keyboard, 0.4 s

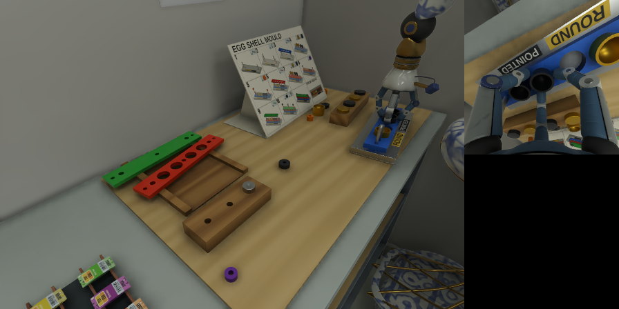R 469 367 733, 1 100 1, -99 1 12, 44, tips 0 -31 147, 26 15 146, -25 14 147. Base. Camera 425, -3 55 83, 100 5 0

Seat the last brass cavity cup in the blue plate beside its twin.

> a1 r10 w1 x1 index -1 -1 1 middle -2 1 0
